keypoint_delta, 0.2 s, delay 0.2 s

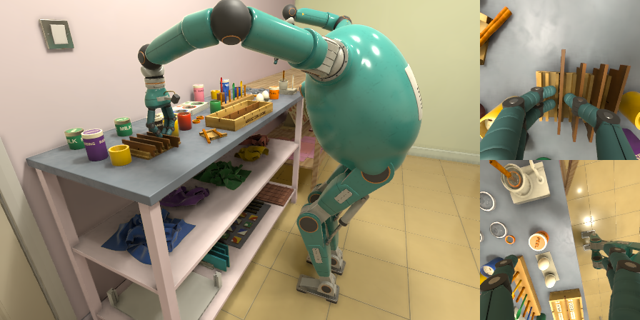R 254 124 1532, 1 100 0, 79 0 -61, 126, tips 0 -75 146, 12 74 147, -12 74 147. L -263 278 840, 0 100 -1, -48 -1 -88, 12, tips 0 15 145, 12 -14 147, -12 -14 147. Base. Camera 1167, -1 41 91, 100 3 0

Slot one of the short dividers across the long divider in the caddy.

R500500500t500500500i500500500m500500500 L500502500503500505497500495t500495500i500505500m500505500 B500500500
